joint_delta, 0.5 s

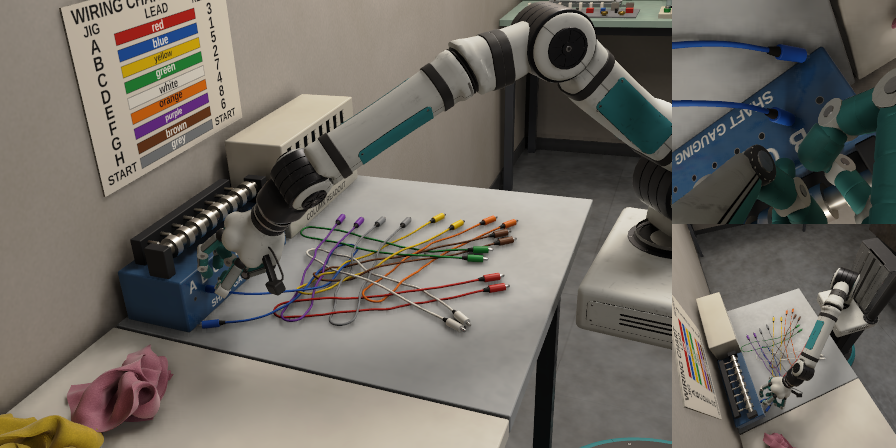R joints -44 37 80 -44 37 68, 673 450 82, 66 6 -75, 75 7 66, 36, tips 0 28 100, 26 -8 108, 15 20 147, -14 20 146, -26 -9 108. Torso joints 544. Camera -70 1227 666, 50 -75 -43, -85 -52 -8

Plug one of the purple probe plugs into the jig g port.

R496418592493586621501t500500500i500500500m500500500r500501500l500500500
